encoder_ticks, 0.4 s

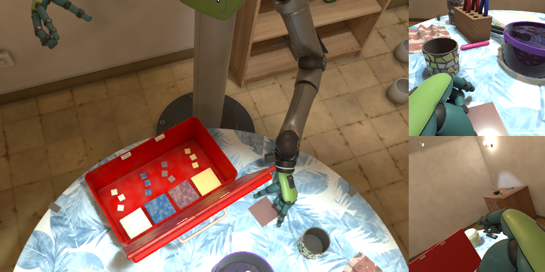R joints 46 38 -13 117 -106 58 -120, 540 -115 528, 10 93 -37, 96 1 30, 96, tips 15 -12 123, 21 106 124, 4 106 125, -13 107 122, -28 104 102. L joints -9 28 13 97 9 -45 78, 511 493 32, 57 -25 -79, -41 -91 -1, 69, tips 15 10 124, 15 -103 125, 6 -44 74, -10 -40 66, -22 -39 59. Camera 1008 498 1310, -43 -21 -88, -51 86 4
2572,2484,1896,3378,842,2710,684,96,15,-12,123,21,106,124,4,106,125,-13,107,122,-28,104,102,1948,2364,2200,3148,2150,1534,2936,69,15,10,124,15,-103,125,6,-44,74,-10,-40,66,-22,-39,59

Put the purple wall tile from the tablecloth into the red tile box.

2572,2484,1896,3378,842,2710,684,96,15,-12,123,21,106,124,4,106,125,-13,107,122,-28,104,102,1947,2357,2198,3134,2144,1550,2935,69,15,10,124,15,-104,124,6,-44,74,-10,-40,66,-21,-40,59
